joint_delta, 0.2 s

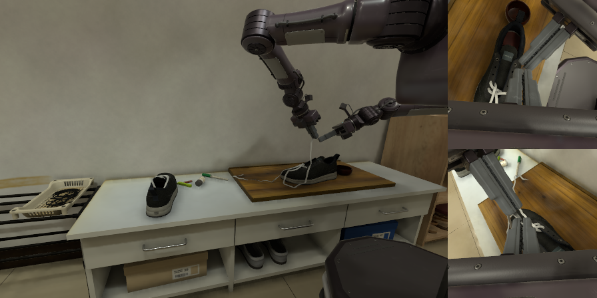R joints 36 43 -65 109 -29 -10 -117, 458 47 622, 31 80 -52, 86 -47 -21, 2. L joints 93 51 -114 106 -37 18 -103, 463 81 638, 1 -62 -79, -94 -27 20, 2. Torso joints 471. Base. Camera -331 704 808, 94 -25 -25, -25 -97 2

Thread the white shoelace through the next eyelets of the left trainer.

R495496501522505440529501 L514496503533480431541501 B500500500
